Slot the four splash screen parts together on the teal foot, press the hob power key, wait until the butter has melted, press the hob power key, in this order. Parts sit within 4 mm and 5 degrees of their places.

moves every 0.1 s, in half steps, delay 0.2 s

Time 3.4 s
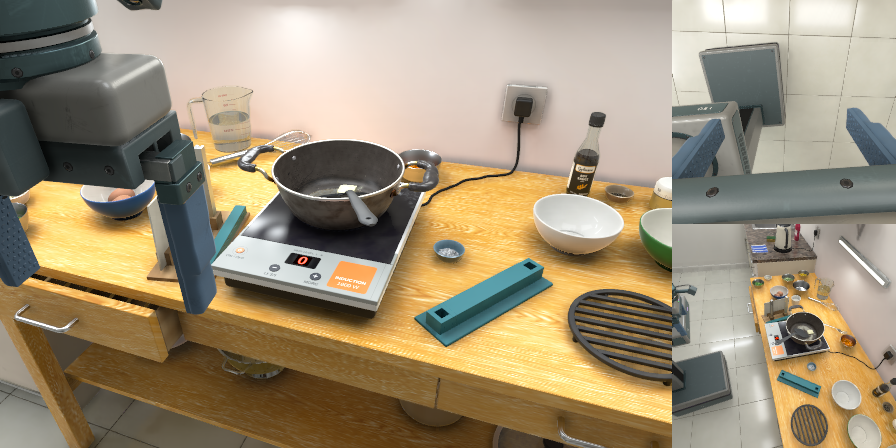C533 R461548309500600500597500477110e389460270

hold
B504500496
B513500487
B526499473
B539499459
B550498448
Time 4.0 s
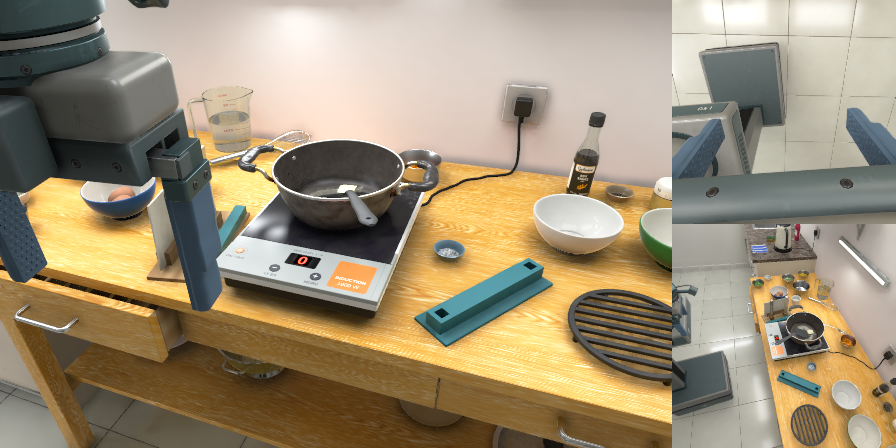C533 R463548310501600501597500475110e390460272

R502500502 B557497441
R502500500 B562496434
B564496434
B564496436
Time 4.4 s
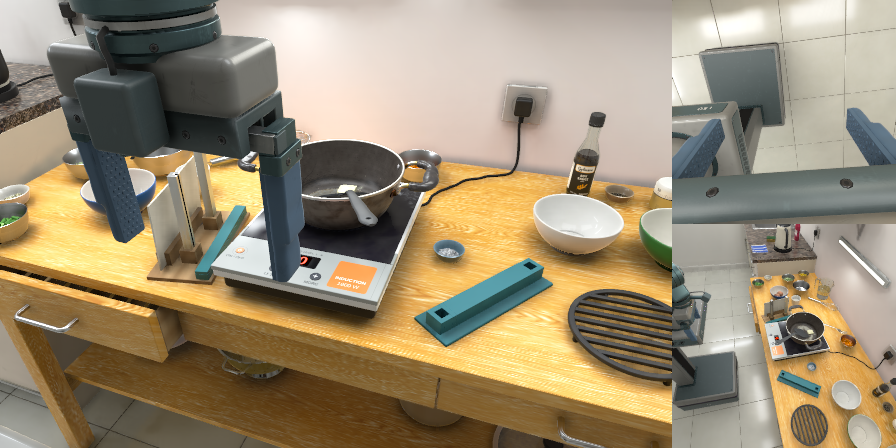C533 R476548319501600500592499460110e397460290

B560496440
B554497446
B544498456
B533498467
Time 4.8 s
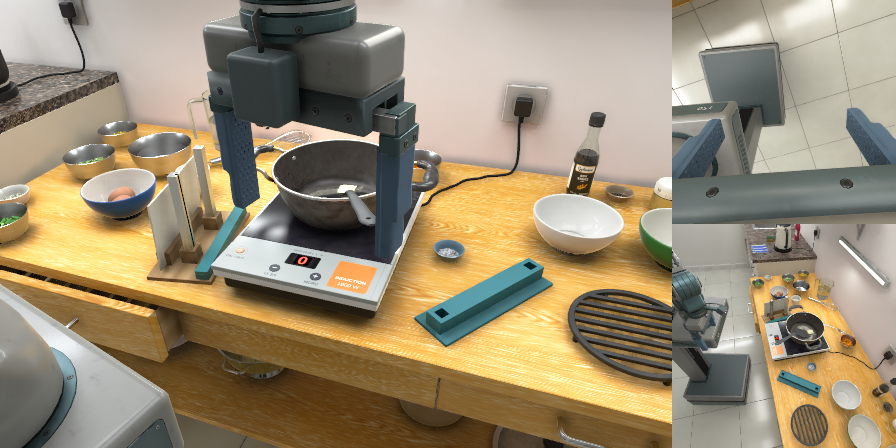C533 R493548326501600500583500444110e410460313

B520499479
R498500498 B508499493
hold
hold
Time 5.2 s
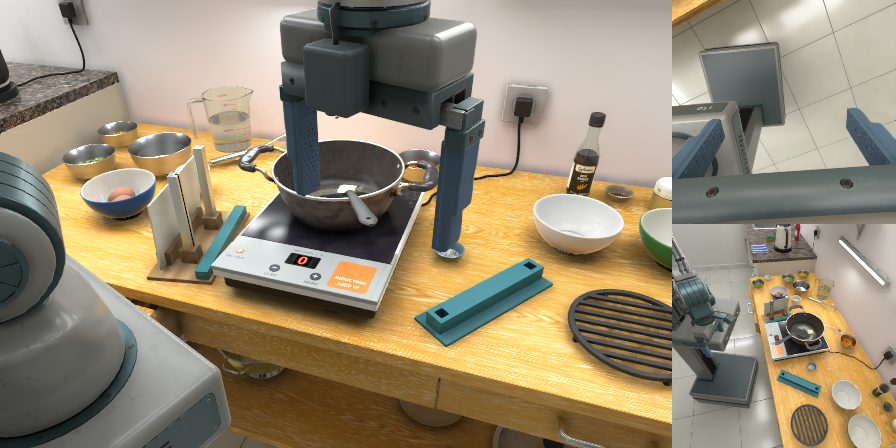C533 R502548329500600500577500437110e419460325

hold
R502500502
hold
hold
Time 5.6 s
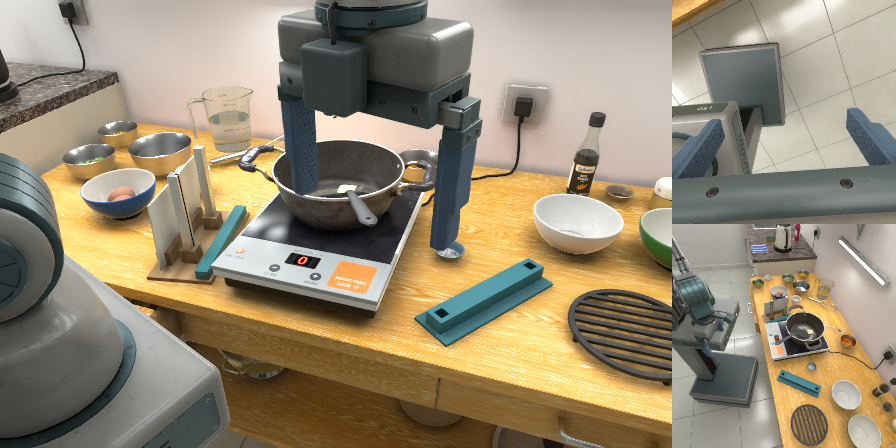C533 R501548329501600500578500437110e419460325

R498498502500500500460 B500500500
R494486511500500500460
R485474528500498500460
R472470555500496500466
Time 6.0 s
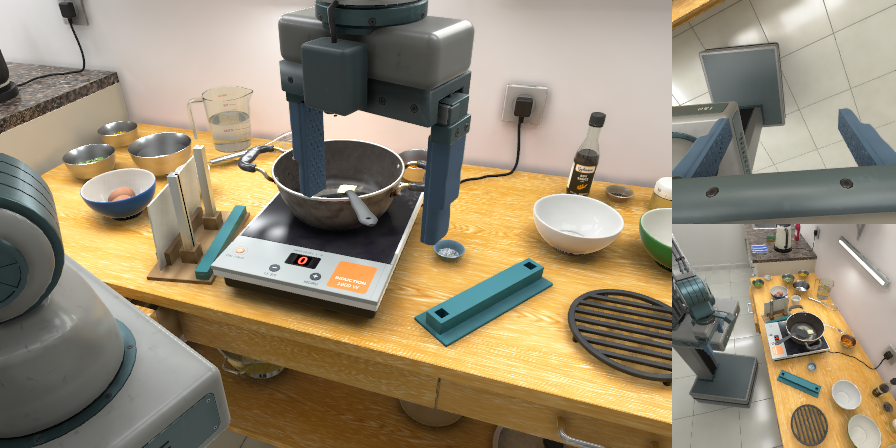C533 R501548329501600500577500437080e419460325

R459474580500492500500
R452480594500490502500
R449484598500490502500
R449490600500490502500
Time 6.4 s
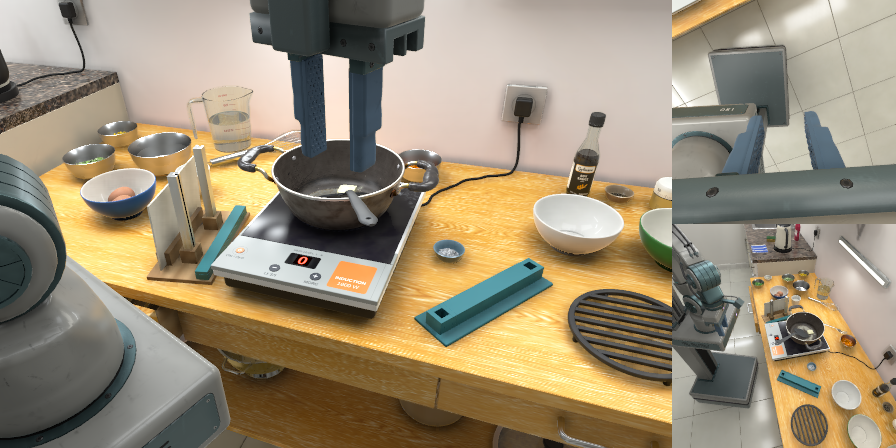C533 R494542342501600500580499440036e413461322

R447492601502490500500
R447494601502488500500
R447496601502488502500
R450498602500488502500
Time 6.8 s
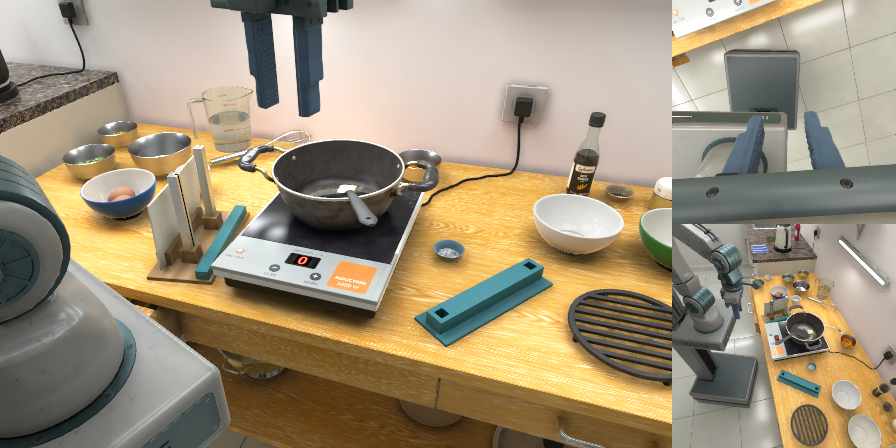C533 R483540363501600500584499446036e410462320

R450498602500490502500
R449498600500490502500
R447500601502488502500
R449502600502488500500
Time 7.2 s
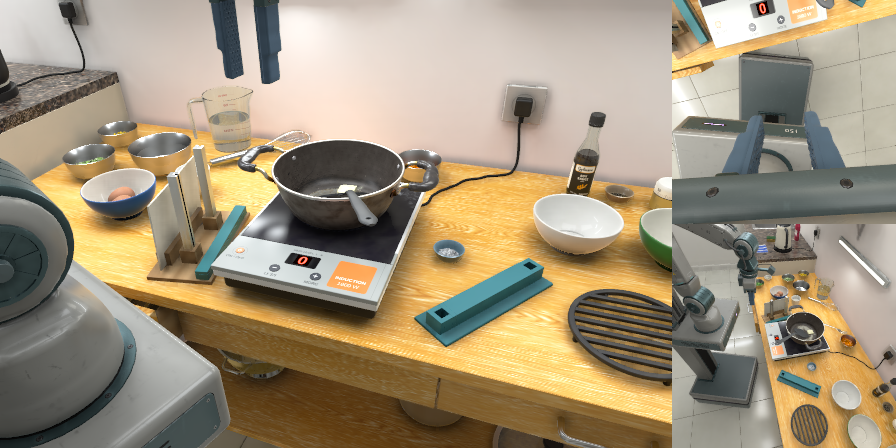C533 R472539384501600499588499453036e414461322

R449504600500490500500
R449506600500490502500
R449510600502488502500
R449514598502488502500
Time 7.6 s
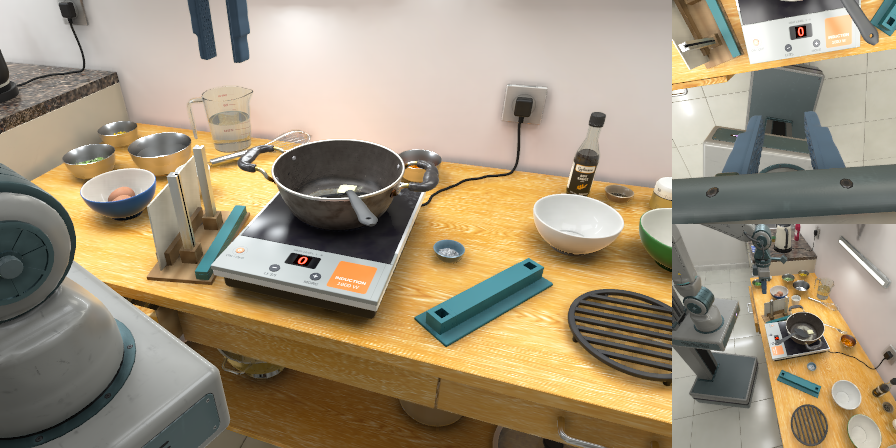C533 R461539405501600499592499460036e420460330

R449520598500490500500
R451526598500490500500
R450532596500490500500
R451540590502488500500
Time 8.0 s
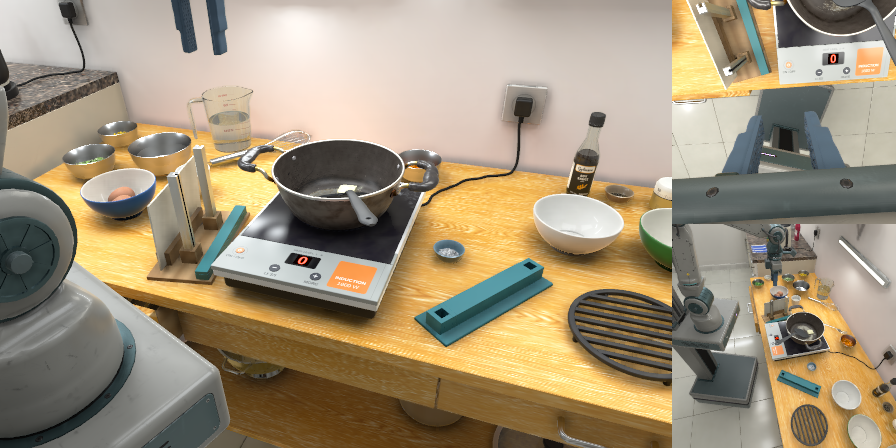C533 R451542426500600499595499468036e428460344

R453548587502488502500
R458558582502490502500
R461570578500490500500
R465582567500488500500
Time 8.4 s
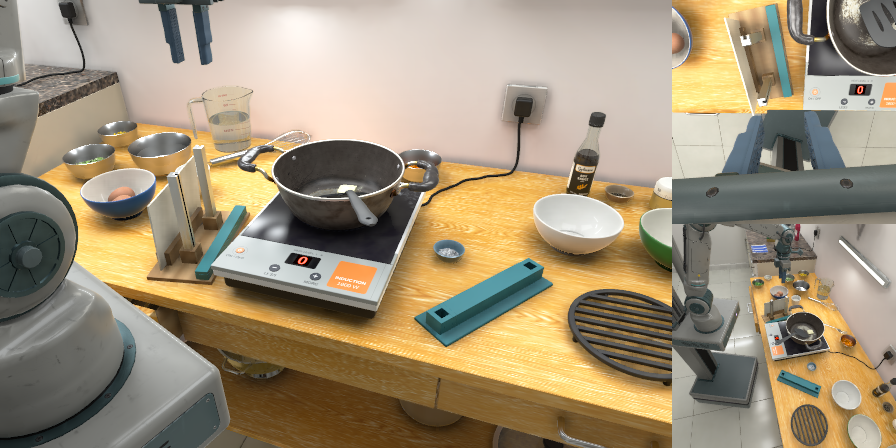C533 R440551445500600500597500476036e435464361

R471590555502488500500
R479596539502492500500
R485594528502494500500
R493584516e514534546
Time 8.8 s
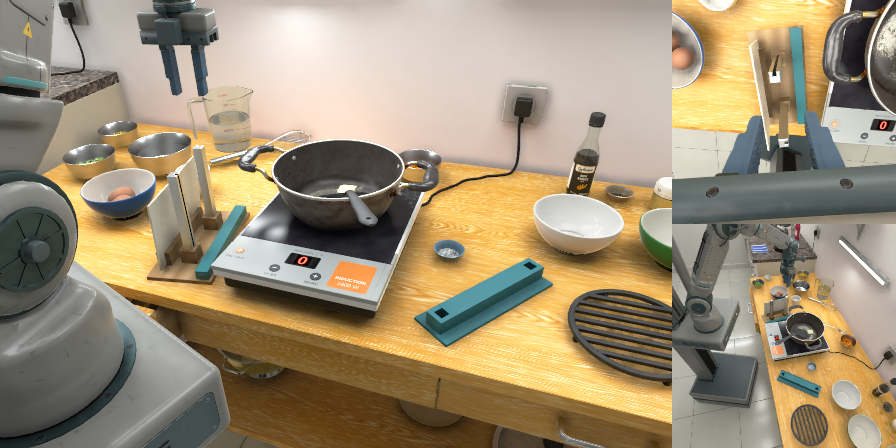C533 R433569459500600500599500484036e439472379

R497566507
R500544500
R498528498
R500514500500500500500
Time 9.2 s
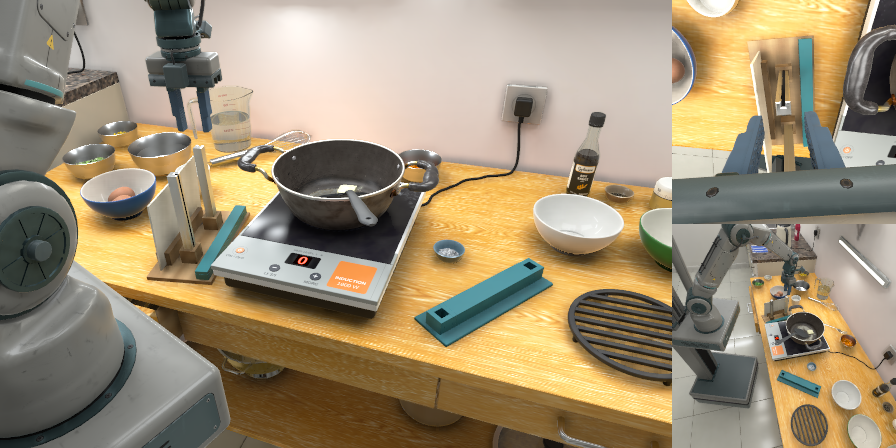C533 R432585462500600500599500486036e441479390

R502504500
hold
hold
R500518500
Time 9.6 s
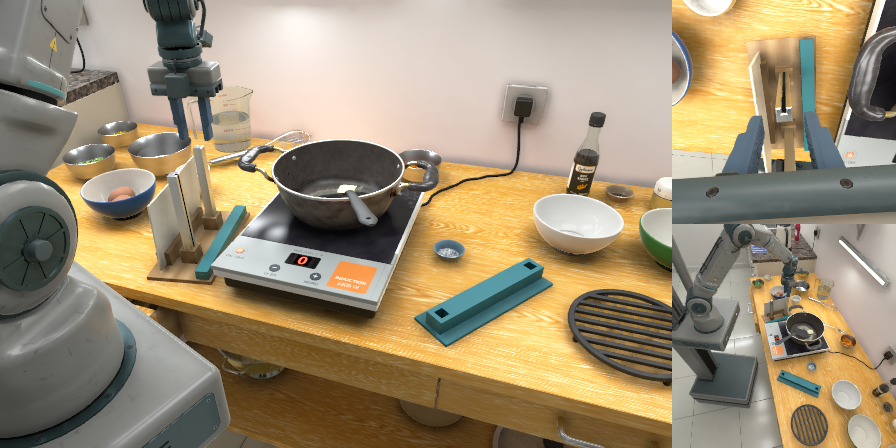C533 R432588463500600500599500486036e441481391

R500538502
R500550502
R500550500502500500500
R500538500
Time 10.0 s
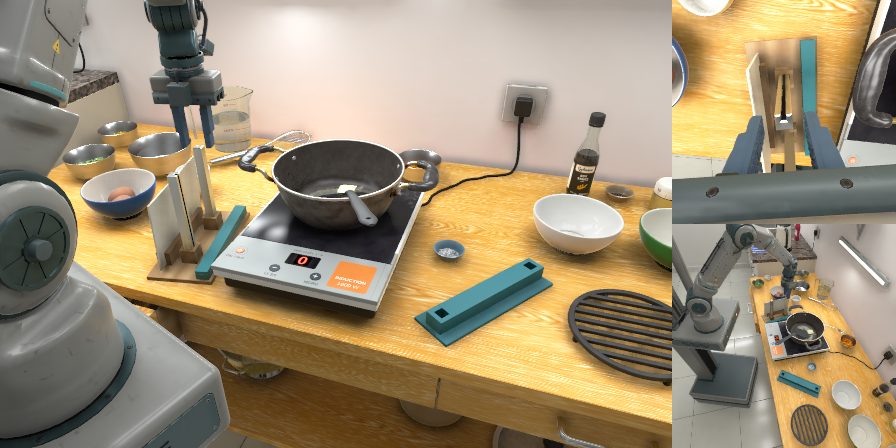C533 R432593463500600500599500486036e442482393

R500524500
R502510500
hold
hold
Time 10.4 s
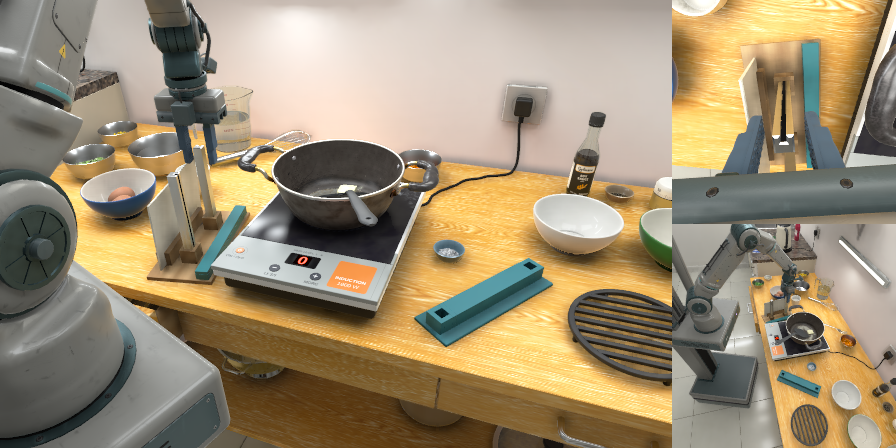C533 R432600463500600501599500486036e442486397

R500500500500500498464
hold
hold
hold
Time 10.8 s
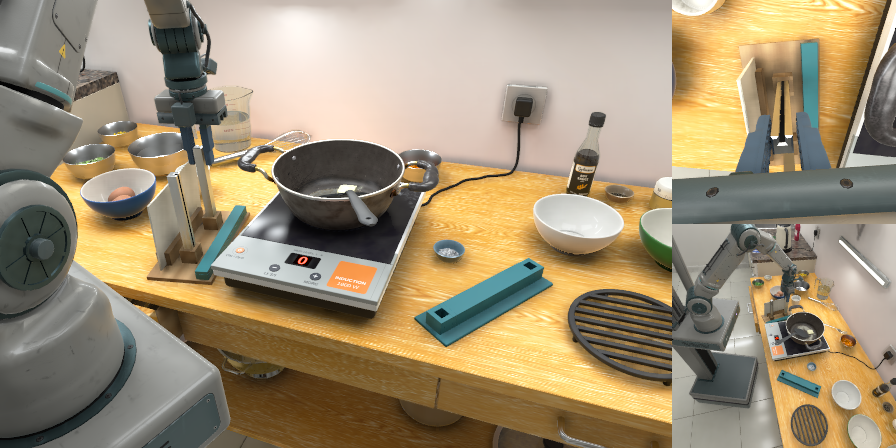C533 R432600463501600501599499486016e442486397

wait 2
R500480500
R500460500
R500432500
R500414500
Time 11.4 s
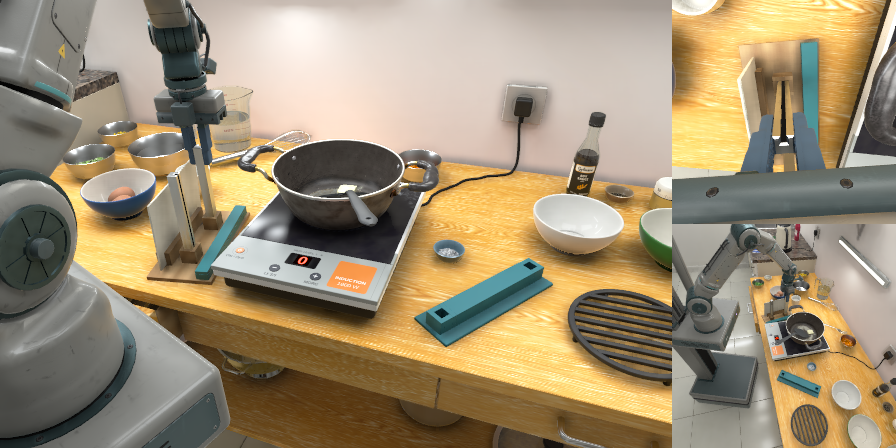C533 R432599463501600500599499486016e441485396

R500398502500500502500
R504390499
R514390491500504500500
R527394482500508500500
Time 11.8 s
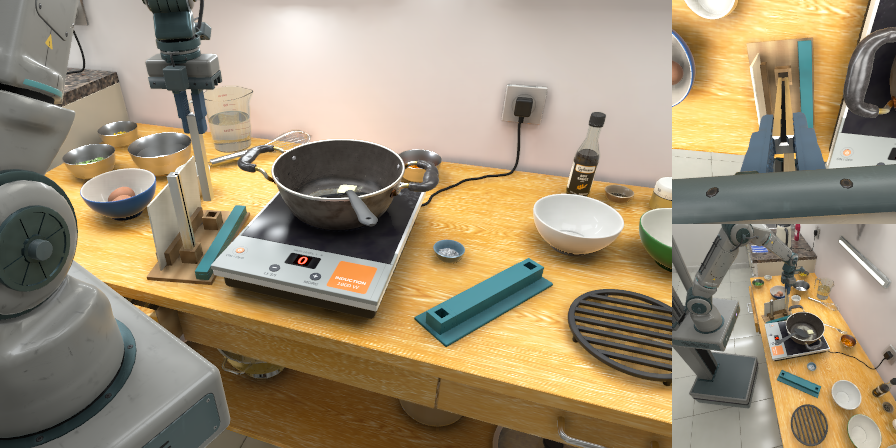C533 R432582463501600501599500486016e440479389

R543406471500512500500
R559418461500516500500
R573432450498518500500
R580444445498518500500
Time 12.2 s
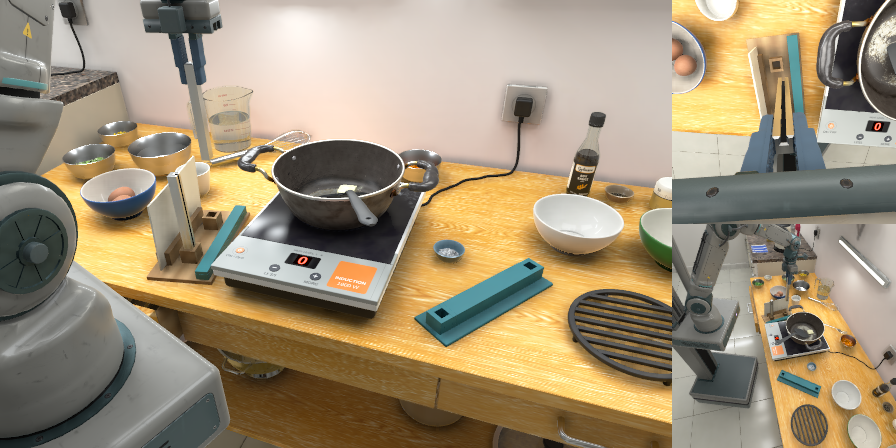C533 R437560459500600501598500481016e439471377

R586458441500518500500
R587468439500518500500
R589476437500518500500
R591482436500518500500
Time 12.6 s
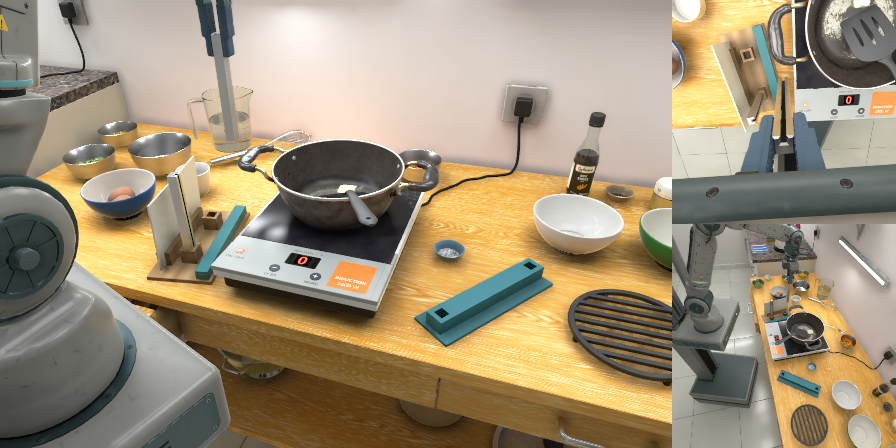C533 R454548448500600501595500468016e440466365

R593490434500520500500
R593494434500520500500
R593496436500518500500
R591498436498518498500
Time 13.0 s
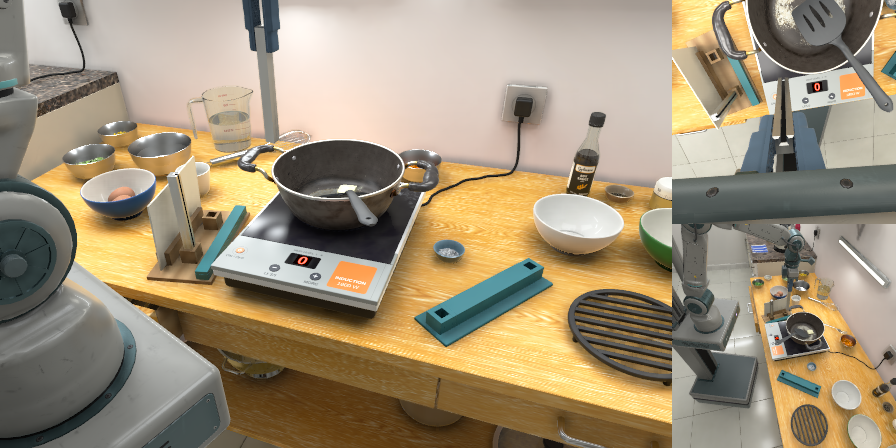C533 R473544434500600501589500455016e440464356

R593498434498518498500
R593500434500518500500
R593500436500518500500
R591500436500520498500
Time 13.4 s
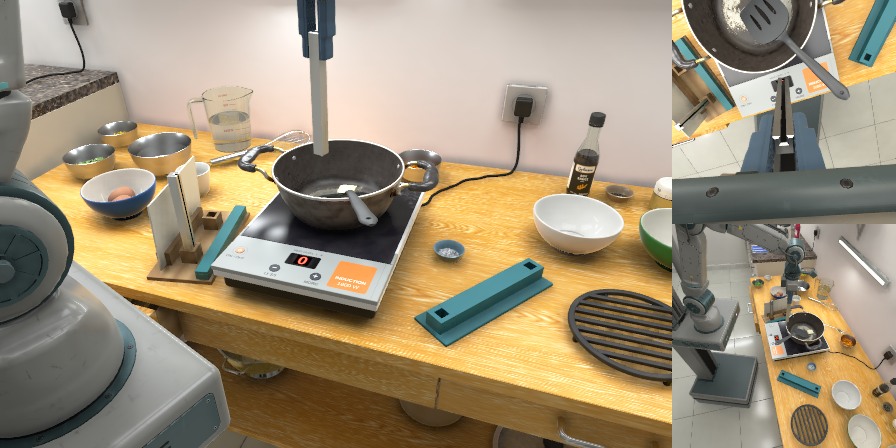C533 R492544420500600500582500443016e443463353

R591500436500520498500
R591502434500518500500
R587520437500518500500
R578542445500518500500
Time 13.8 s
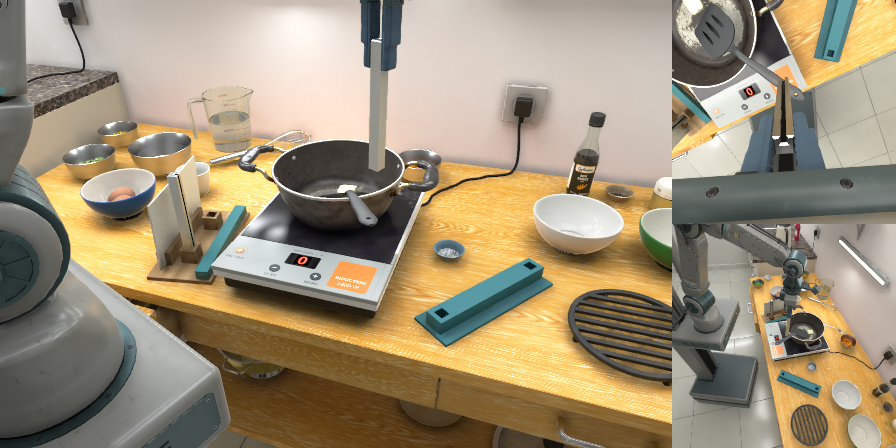C533 R511544407500600500573500432016e448464351

R562568456500518498500
R544588466498518498500
R528602476498518500500
R519608484500516500500
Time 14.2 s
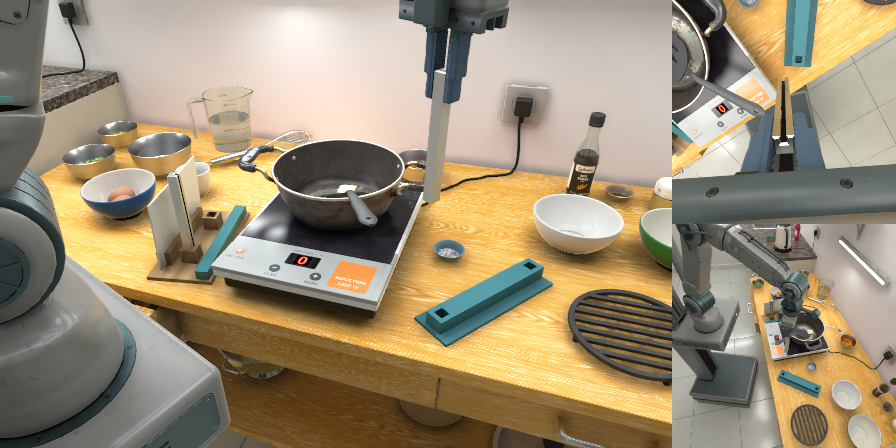C533 R528552395500600501564501423016e457467353

R512606489
R507600493
R502584498
R500568498
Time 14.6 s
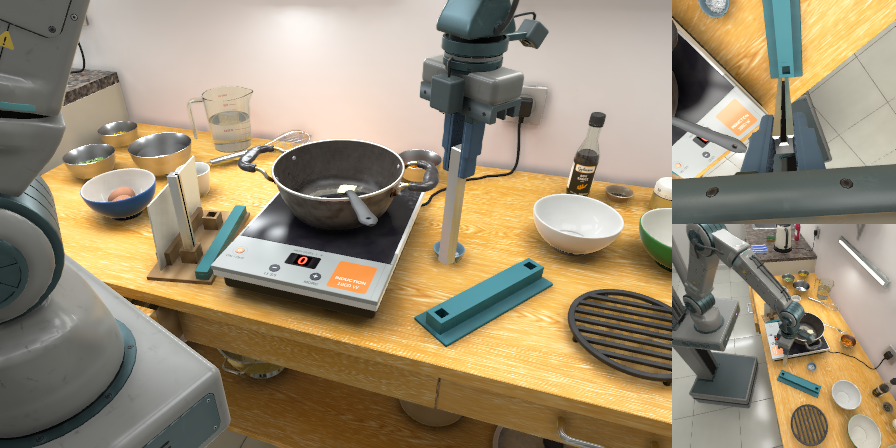C533 R533575391500600500555500417016e467473357

R498544498
R498526500500502500500
R500510500
hold
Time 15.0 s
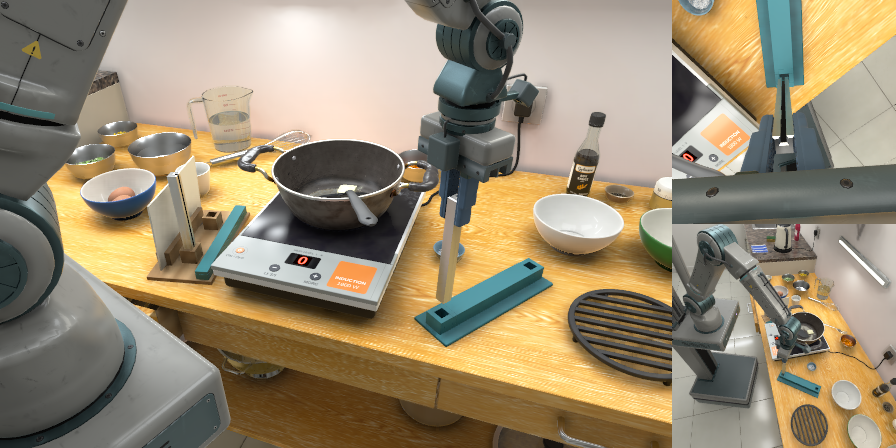C533 R534590391500600500556500417016e473477360

hold
R500498500
R500500500
R500508500
R500514500498500500500
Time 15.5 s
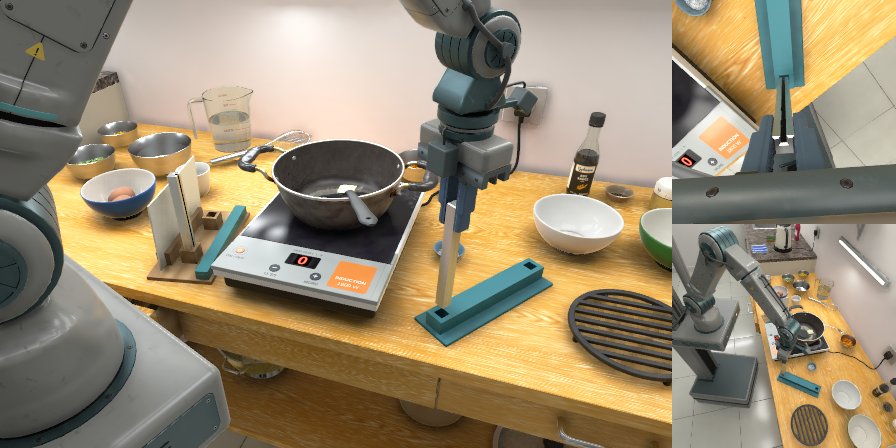C533 R534591391500600500555500416016e474478361

R500516500
R500514500
R500516500
R500518500
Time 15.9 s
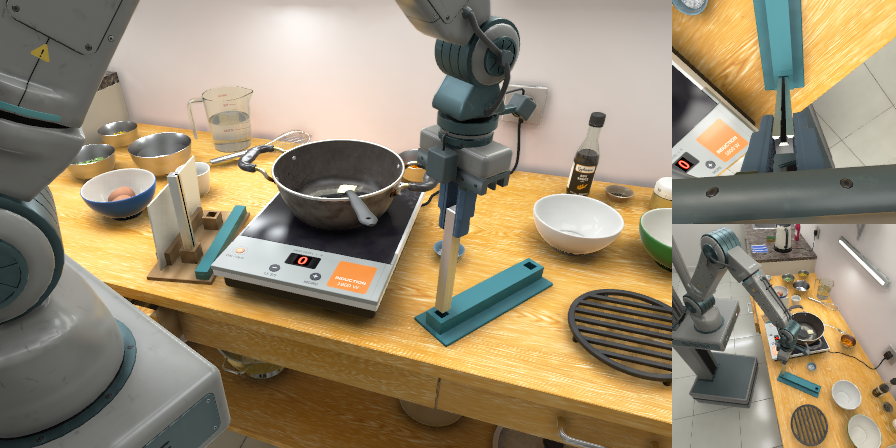C533 R534594391500600500555500416016e475479362

R498518500
R500520500e512506498
R500522500
R500522500
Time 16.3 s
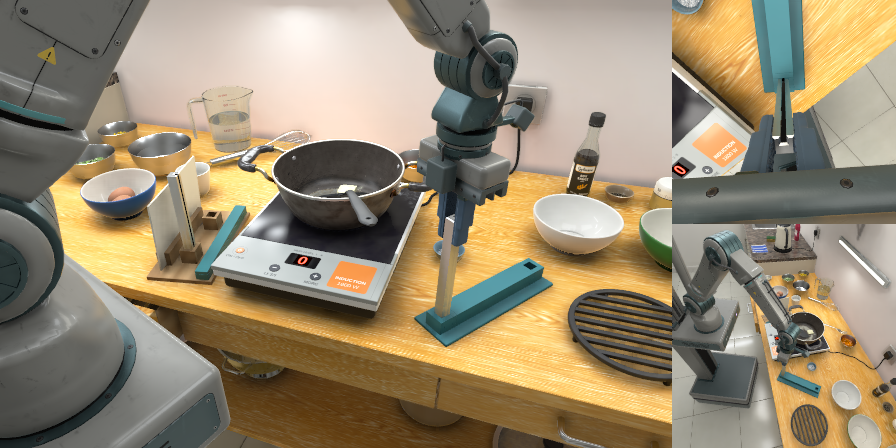C533 R534597391500600499555500416016e477480363

R500522500
R500520500
R500518500
R500524500
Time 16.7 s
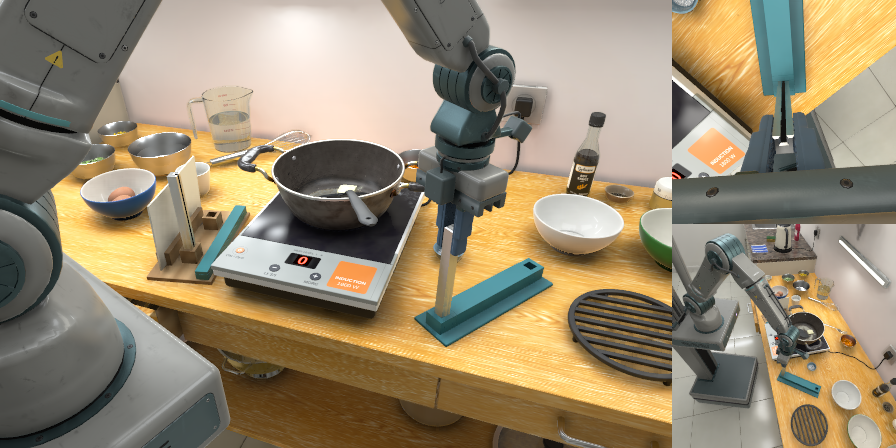C533 R534601391500600500555500416016e479482363

R500526500
hold
R500516500
R500506500
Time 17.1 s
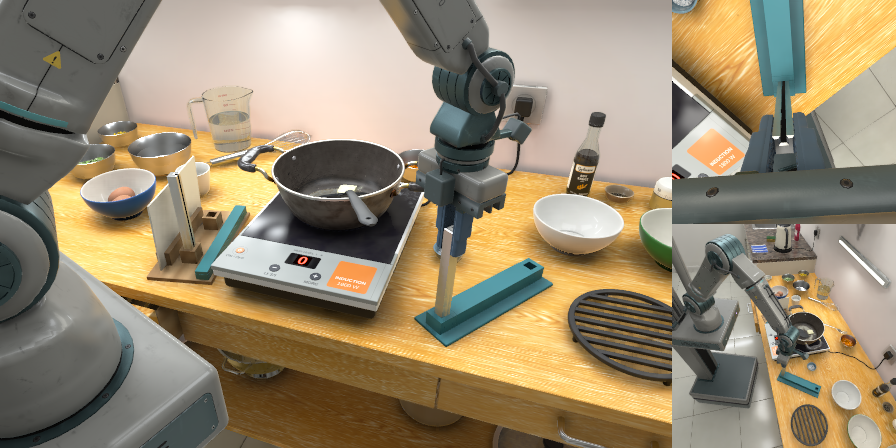C533 R534601391500600500555500416016e480482363

R500504500
hold
hold
R500500500
R500498500500500500520
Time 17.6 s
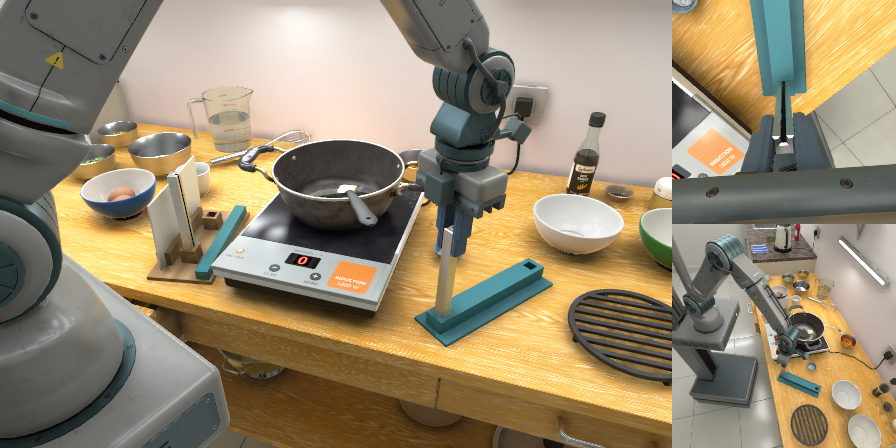C533 R534601391500600500555500416016e479482363

hold
hold
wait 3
R500480500
R498456500
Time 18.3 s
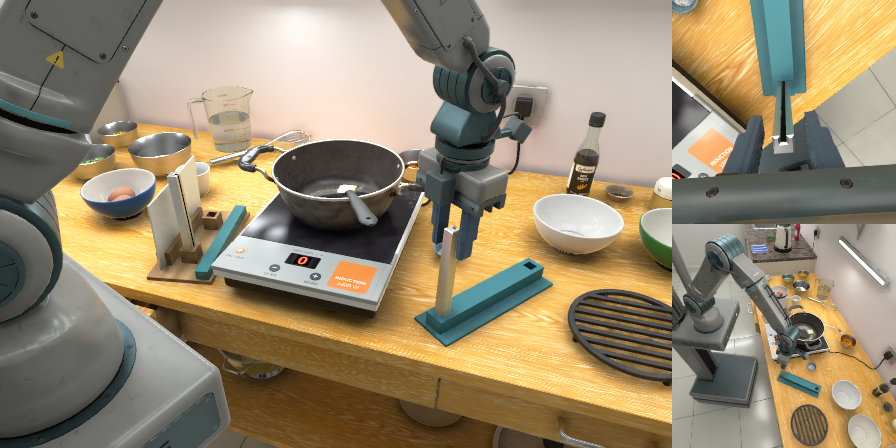C533 R534601391500600500555500416036e479482363

R493430504500498498500
R483418508500494500500
R466428515500484500500
R453448520500472500500
